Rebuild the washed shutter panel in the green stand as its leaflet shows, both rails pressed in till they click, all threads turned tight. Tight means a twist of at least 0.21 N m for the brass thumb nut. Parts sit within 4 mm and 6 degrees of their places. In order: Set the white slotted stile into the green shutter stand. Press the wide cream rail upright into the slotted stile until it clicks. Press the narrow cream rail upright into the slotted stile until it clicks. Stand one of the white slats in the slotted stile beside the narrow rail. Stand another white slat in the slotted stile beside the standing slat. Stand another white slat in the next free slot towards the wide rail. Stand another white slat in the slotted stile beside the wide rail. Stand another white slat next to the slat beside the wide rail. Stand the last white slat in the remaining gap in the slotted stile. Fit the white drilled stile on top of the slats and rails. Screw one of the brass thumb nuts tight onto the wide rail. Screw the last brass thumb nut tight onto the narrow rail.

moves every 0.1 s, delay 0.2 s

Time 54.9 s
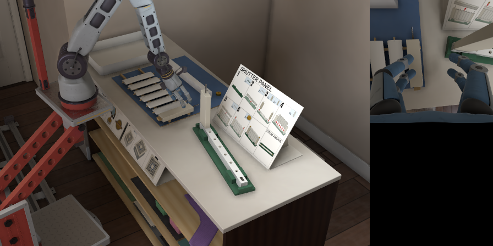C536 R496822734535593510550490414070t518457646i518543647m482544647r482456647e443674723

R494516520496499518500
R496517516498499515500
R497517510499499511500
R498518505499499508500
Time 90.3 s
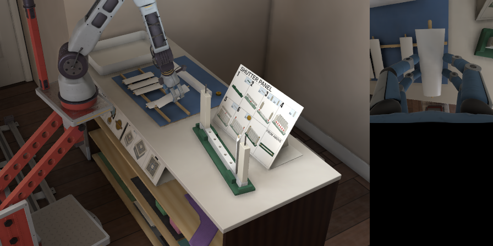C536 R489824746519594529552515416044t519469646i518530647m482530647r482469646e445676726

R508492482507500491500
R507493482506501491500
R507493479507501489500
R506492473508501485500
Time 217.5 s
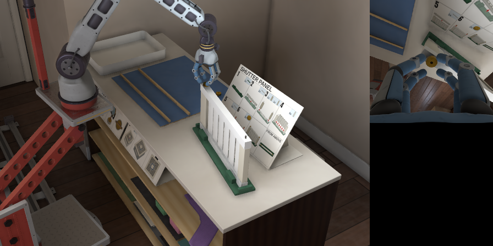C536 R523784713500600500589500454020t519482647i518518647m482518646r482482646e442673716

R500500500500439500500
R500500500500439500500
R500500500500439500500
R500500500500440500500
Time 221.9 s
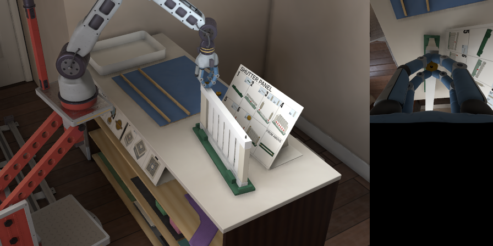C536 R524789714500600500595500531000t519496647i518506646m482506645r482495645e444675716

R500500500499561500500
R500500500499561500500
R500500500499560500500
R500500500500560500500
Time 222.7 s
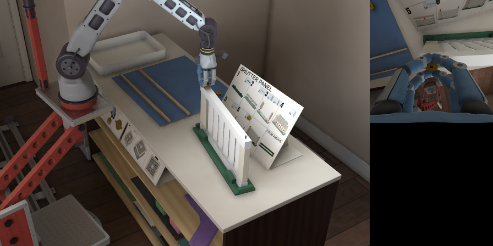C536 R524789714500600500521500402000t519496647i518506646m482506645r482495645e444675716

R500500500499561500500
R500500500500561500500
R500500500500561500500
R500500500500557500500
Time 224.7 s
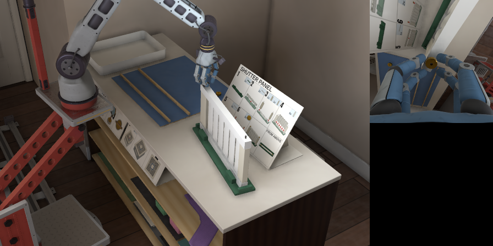C536 R524785714500600500445500417020t518482647i518518646m482518647r482482647e443674716

R500500500500439500500
R500500500500439500500
R500500499500439500500
R500500500500439500500
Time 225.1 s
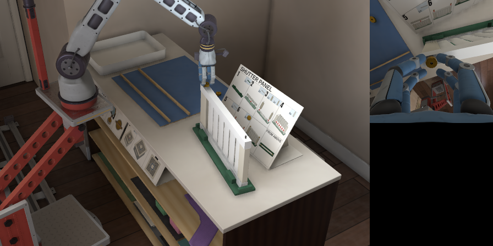C536 R524785714500600500525500403020t518482647i518518646m482518647r482482647e442674716

R500500500500440501500
R500500500500440501500
R500500500501439500500
R500500500501439500500
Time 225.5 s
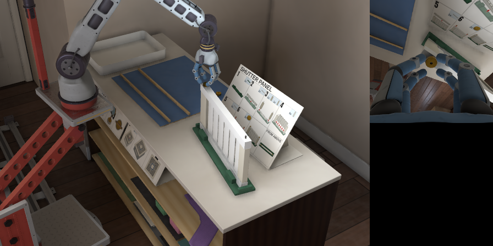C536 R524785714500600500589500454020t518482647i518518646m482518647r482482647e442674716

R500500500500439500500
R500500500500439500500
R500500500500439500500
R500500500501440500500
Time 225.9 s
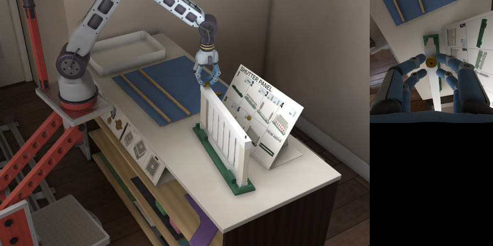C536 R524785714500600500593500536020t518482647i518518646m482518647r482482647e442674716

R500500500500440500500
R500500500500439500500
R500500500500439500500
R500502500500439501500
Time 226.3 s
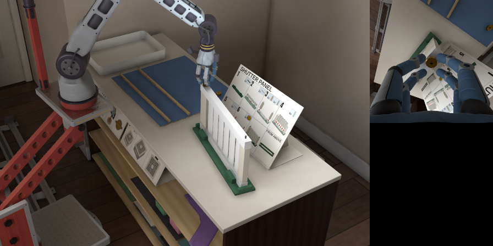C536 R524785714500600500536500593020t518482647i518518646m482518647r482482647e442674716

R500504500500439500500
R500507500500439500500
R500508500501440500500
R500508500500440500500
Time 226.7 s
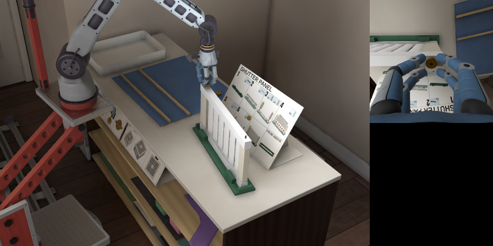C536 R524786714500600500454500589020t518482647i518518646m482518647r482482647e443674716

R500505500500443500500
R500503500500462500500
R500501500500484500500
hold
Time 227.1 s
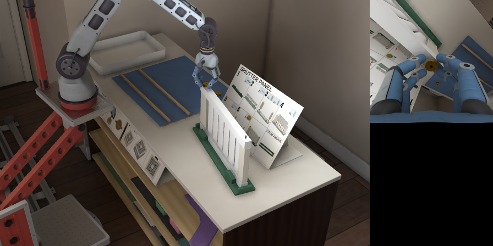C536 R524788714500600500405500530020t518482647i518518646m482518647r482482647e444675716

R500500500500500500500
hold
R500500500500501500500t500503500i500497500m500496500r500504500
R500500500500502500500t500505500i500496500m500495500r500505500
R500500500500505500500t500505500i500496500m500495500r500505500
R500500500500509500500t500505500i500495500m500495500r500505500
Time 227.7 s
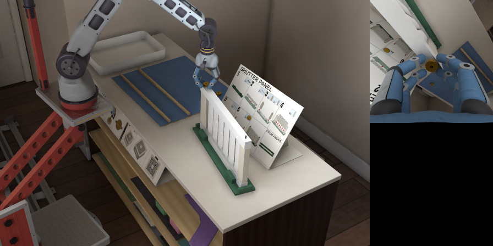C536 R524789714500600500403500524018t518482647i518517646m482517647r482482647e444675716

R500499500500518500500t500505500i500496500m500495500r500505500
R500499500500529500500t500505500i500495500m500495500r500505500
R500500500500542500500t500505500i500495500m500494500r500506500
R500500500500554500500t500505500i500495500m500494500r500506500
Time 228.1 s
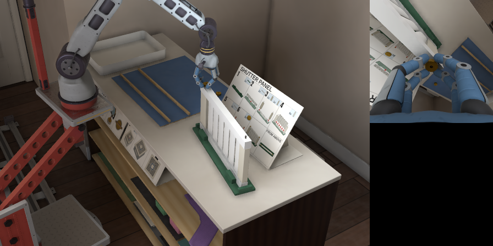C536 R524789714500600500407500537006t518489647i518512646m482511647r482489647e444675716

R500500500500561500500t500502500i500495500m500498500
R500500500500564500500t500503498i500497498m500495497r500504497
R500501500500564500500t500507496i500491495m500488494r500510494
R500501500499564500500t500512494i500486492m500482491r500515492
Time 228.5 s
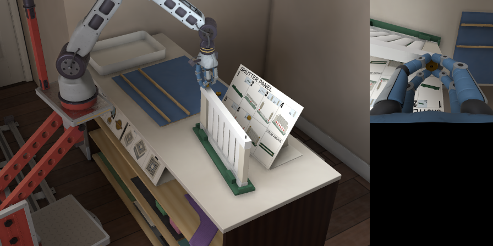C536 R524788714500600500451500587000t519493647i518508647m482508648r482493648e444675716

R500500500499564500500i500485493r500516492
R500500500500564500500
R500500500500564500500i500486493
R500500500500564500500
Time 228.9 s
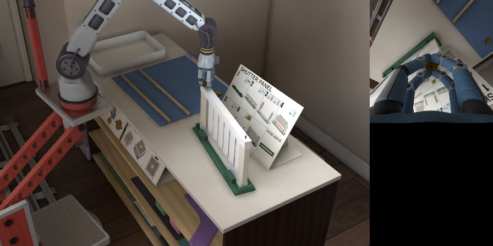C536 R524789714500600499537500593000t519494646i518506645m482506646r482495646e444675716

R500500500500564500500
R500500500500564500500
R500500500500564500500
R500500500500564500500
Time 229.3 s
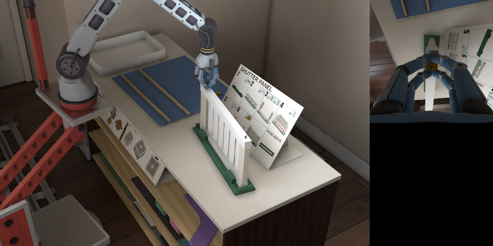C536 R524789714500600500595500531000t519494646i518506645m482506646r482495646e444675716

R500499500499564500500
R500500500499564500500
R500500500500564500500
R500500500500564500500
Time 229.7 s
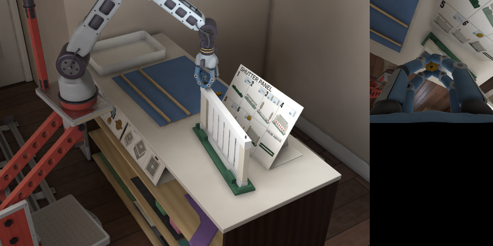C536 R524789714500600500584500446000t519494646i518506645m482506646r482495646e444675716

R500500500500564500500
R500500500499564500500
R500499500499551500500
R500500500500528500500
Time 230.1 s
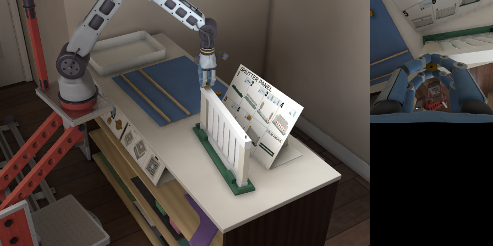C536 R524789714500600500512500401000t519494646i518505645m482507647r482496645e444675716

Rm500482491
hold
hold
R500499500499523500500
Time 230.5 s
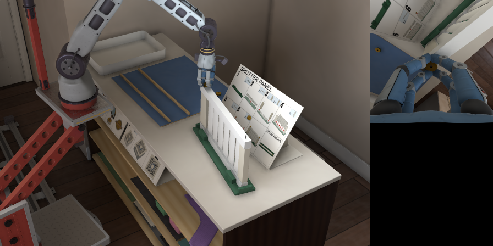C536 R524789714500600500466500406000t519494646i518505645m482507647r482497645e444675715

R500499501499543500500
R500500501500537500500
R500500500500516500500
hold
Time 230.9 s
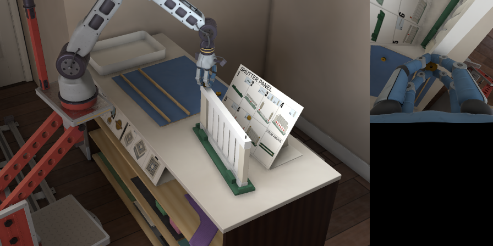C536 R524789714500600500442500419000t519494646i518505645m482507647r482496645e444675716

hold
R500499500500523500500
R500500500500543500500
R500500500500537500500
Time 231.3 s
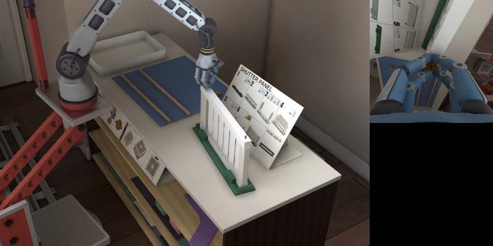C536 R524789714500600500431500428000t519494646i518505645m482507647r482497645e444675716

R500500500500516500500
hold
hold
Ri500488494r500513493
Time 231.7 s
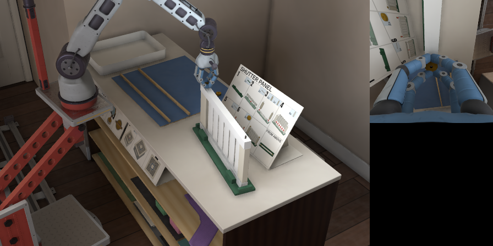C536 R524789714500600500408500462000t519494646i518504645m482508647r482497645e444675716

R500499500500499500500t499504497i500495497m500491495r500505496
R500499500500496500500t499491499i500510500m500506498r500490500
R500498500500492500500t500482500i500520502m500517500r500480501
R499495501500484500500t500483501i500522502m500517501r500478502
R498493502500475500500t500487501i500516502r500479502
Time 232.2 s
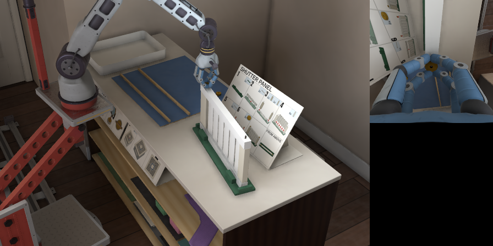C536 R524789714500600500409500458002t519489645i518507644m482510645r482494644e444675716

R496492503500460500500t500495500i500506500r500489500
R495493502500447500500t500499500r500498500
R495494499501440500500t500501500r500503500
R495497497501438500500
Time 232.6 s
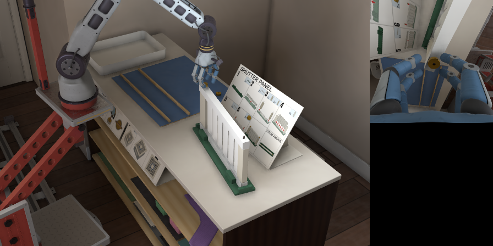C536 R523786714500600500434500424037t519473647i518526646m482525647r482471646e443674716

R496499495500438500500t500501500
R496500494500438500500
R498500492500438500500
R500500491501438500500
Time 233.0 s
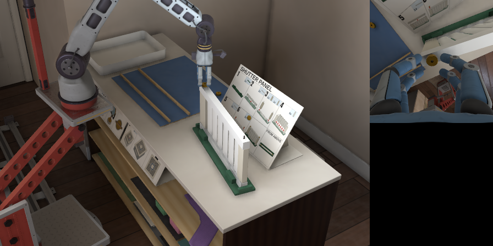C536 R521785713500600500514500401035t519474647i518526646m482525647r482474647e440672716

R504500492500438500500
R507500494500438500500
R508502497500438500500
R509504498500438501500
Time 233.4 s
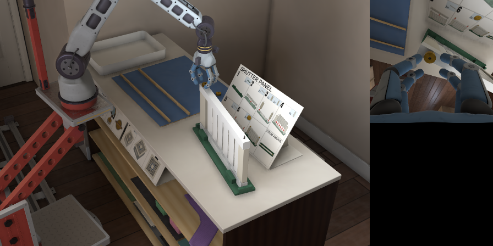C536 R521785710500600500584500445035t519474647i518526646m482525647r482475647e440672714

R509507500500438500500
R509508502500438500500
R508507504501438500500
R508506505500442500500
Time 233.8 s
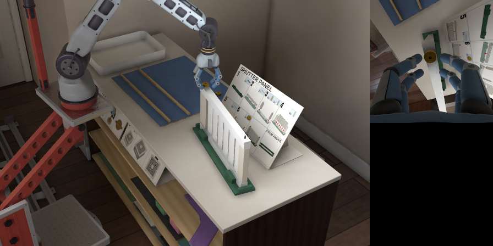C536 R525787709500600500596500528035t519474647i518526646m482525647r482475647e443675714

R505503504500462500500
R502501502500484500500
hold
hold
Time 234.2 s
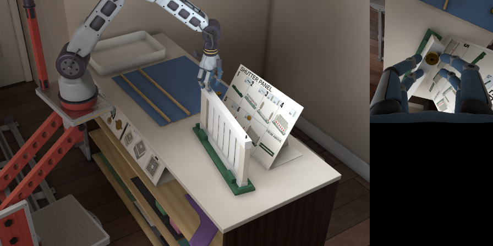C536 R527789711500600500559500580035t519474647i518526646m482525647r482475647e446677714

hold
hold
hold
hold
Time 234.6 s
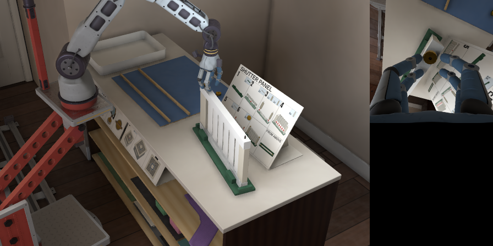C536 R527789711500600500559500581035t519474647i518526646m482525647r482475647e447677714

hold
hold
hold
hold
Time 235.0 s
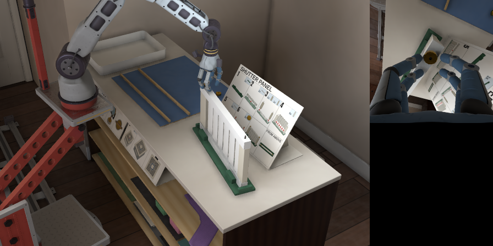C536 R527789711500600500559500581035t519474647i518526646m482525647r482475647e447677714

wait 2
Rt500502500i500498500m500497500r500502500
R500499500t500505500i500496500m500495500r500505500
Ri500496500m500495500
Rt500505500i500496500m500495500r500505500
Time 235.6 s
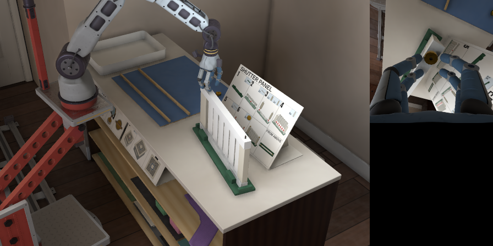C536 R527789711500600500559500581034t519475647i518525646m482525647r482475647e446677714

Rt500505500i500496500m500495500r500505500
Rt499500500i500496500m500495500r500505500
Rt500499500i500501500m500494500r500505500
Ri500501500m500494500r500505500
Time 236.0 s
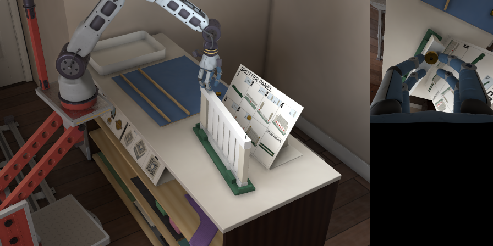C536 R527789711500600500559500581025t519480647i518521646m482518647r482481647e446677714

Rm500494500r500505500
Rm500494500r500505500
Rm500494500r500505500
Rm500494500r500505500
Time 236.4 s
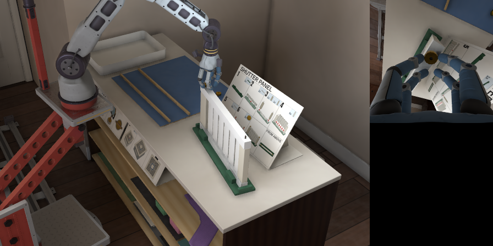C536 R527788711500600500559500581027t519479647i518522647m482512647r482487647e446677714

Rr500505500
Rt500502499i500498499m500497498r500504499
Rt500513496i500482494m500483491r500516492
Rt500523490i500469486m500470480r500529481
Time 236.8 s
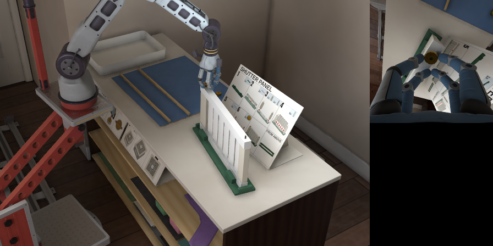C536 R527789711500600500559500581027t519479647i518522647m482506647r482492647e446677714

Rt500528486i500462479m500464473r500536474
R500501500r500535475
Rm500464474
hold
Rt500522489i500467483m500469479r500531480
Rt500516494i500476490m500477487r500523488
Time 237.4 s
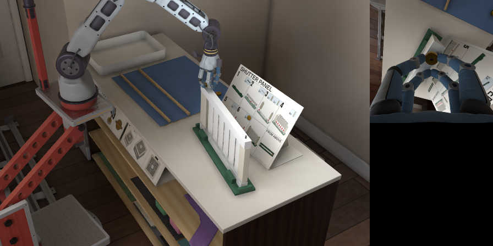C536 R527789711500600500559500581021t519482646i518519646m482503645r482494645e446677714

Rt500511496i500482494m500483491r500517492
Rt500514495i500479492m500480489r500519490
Rt500517493i500475489m500476486r500524486
Rt500520491i500471487m500473483r500527483
Rt500523489i500468484m500469479r500531480
Rt500525488i500464481m500466476r500533477
Rt500527487i500462479m500464474r500535475
Rt500524489i500465482m500468478r500532479
Rt500526488i500463480m500465475r500535476
Rt499526487i500462479m500465474r500535475
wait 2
R497500497500522500500
R495500496500541500500
R496500496499535500500
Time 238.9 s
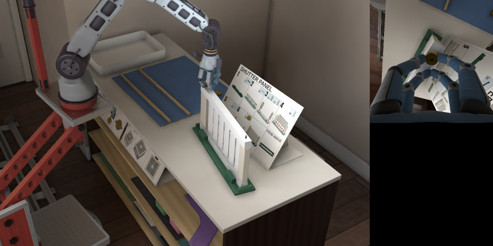C536 R527789711500600500560500580020t518483646i518519646m482503645r482494646e446677714

hold
R500500498500503500500
hold
R500500499
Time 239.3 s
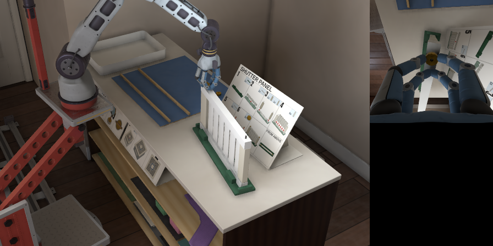C536 R526789710500600500586500552019t517484645i518519646m482503645r482494646e446676714

R499500499500508500500
R497500498500521500500
R497500498500524500500
R498500499499515500500
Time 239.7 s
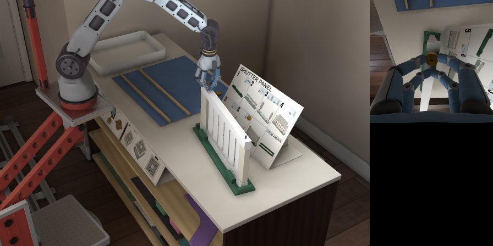C536 R525789710500600500589500546019t517484645i518519646m482503645r482494646e445676714

hold
Rt502524487i499462478
Ri499462478
R500500499500503500500i498462478
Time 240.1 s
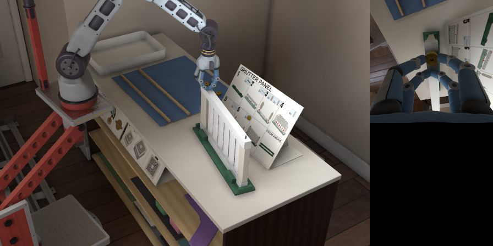C536 R525789709500600500596500529019t517484645i518519646m482503645r482494646e445675714

R498500499500515500500t502524488i498462479
R496500499500525500500i498462479
R497500500500521500500i498462479
R499500500500510500500i498462479
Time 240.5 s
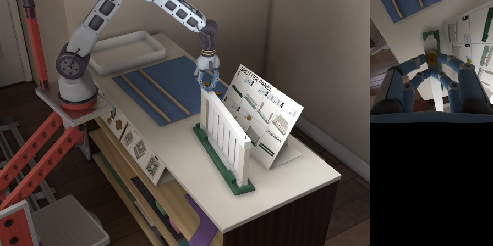C536 R524789709500600500598500518019t518483645i518519646m482503645r482494646e445675714

Ri498462479
Ri498463479
Ri498463479
R499500500500506500500i498462479
R498500500500515500500i498462479
R497500500500517500500i497463479
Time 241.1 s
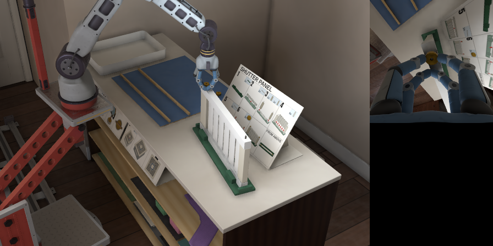C536 R524789709500600500600500505019t518483645i518519646m482503645r482494646e444675714

Ri497463479
Ri497462479
Ri497462479
Ri497462479
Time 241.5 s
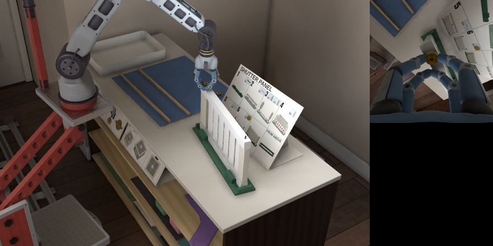C536 R523789709500600500599500489019t518483645i518519646m482503645r482494646e444675714

R500500500500503500500i497462479
R499500500500508500500i497462479
R498500500500513500500i497462479
R499500500500511500500i497462479
Ri497462479
